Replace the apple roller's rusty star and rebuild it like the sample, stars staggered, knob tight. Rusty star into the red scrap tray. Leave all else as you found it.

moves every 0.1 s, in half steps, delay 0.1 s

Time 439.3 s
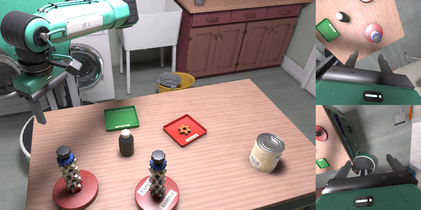C540 R328585381500600500401500483110e272547451 L435613376499600501457500410063e473579458

hold
hold
hold
hold
hold
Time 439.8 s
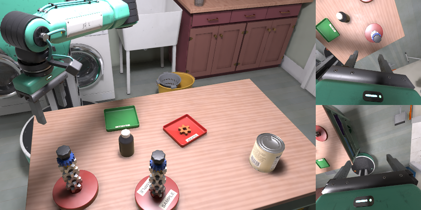C540 R328585381500600500401500483110e272547451 L435613376499600501457500410063e473579458

done
